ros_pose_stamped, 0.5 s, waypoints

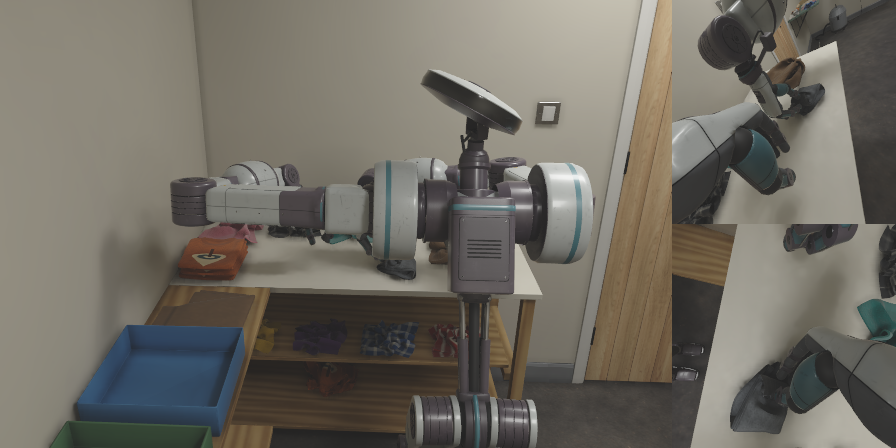R 623 191 858, -26 -63 -73, 29 67 -68, 15, tips 21 41 153, 30 76 155, 6 77 154. L 577 413 931, -2 0 -100, -53 85 1, 30, tips 21 -33 153, 30 -83 155, 6 -83 155. Base. Camera -1295 239 1815, 91 6 -41, 6 -100 0
right_pose: {position: {x: 0.6226, y: 0.1911, z: 0.8576}, orientation: {x: -0.186, y: -0.912, z: 0.360, w: 0.069}}
right_gripper: {position: 0.0149}
right_thumb: {thumb_x: 0.0212, thumb_y: 0.0410, thumb_z: 0.1532}
right_index: {index_x: 0.0304, index_y: 0.0758, index_z: 0.1550}
right_middle: {middle_x: 0.0058, middle_y: 0.0768, middle_z: 0.1544}
left_pose: {position: {x: 0.5774, y: 0.4130, z: 0.9312}, orientation: {x: 0.274, y: -0.962, z: -0.002, w: 0.008}}
left_gripper: {position: 0.0301}
left_thumb: {thumb_x: 0.0212, thumb_y: -0.0326, thumb_z: 0.1533}
left_index: {index_x: 0.0299, index_y: -0.0829, index_z: 0.1547}
left_middle: {middle_x: 0.0058, middle_y: -0.0833, middle_z: 0.1546}
base: {forward: 0.0000, left: 0.0000, turn_left: 0.000}

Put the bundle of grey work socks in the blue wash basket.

right_pose: {position: {x: 0.6234, y: 0.1914, z: 0.8606}, orientation: {x: -0.187, y: -0.915, z: 0.352, w: 0.067}}
right_gripper: {position: 0.0350}
right_thumb: {thumb_x: 0.0214, thumb_y: 0.0297, thumb_z: 0.1532}
right_index: {index_x: 0.0298, index_y: 0.0853, index_z: 0.1547}
right_middle: {middle_x: 0.0061, middle_y: 0.0856, middle_z: 0.1548}
left_pose: {position: {x: 0.5774, y: 0.4128, z: 0.9313}, orientation: {x: 0.274, y: -0.962, z: -0.002, w: 0.008}}
left_gripper: {position: 0.0304}
left_thumb: {thumb_x: 0.0211, thumb_y: -0.0324, thumb_z: 0.1538}
left_index: {index_x: 0.0298, index_y: -0.0830, index_z: 0.1551}
left_middle: {middle_x: 0.0058, middle_y: -0.0834, middle_z: 0.1547}
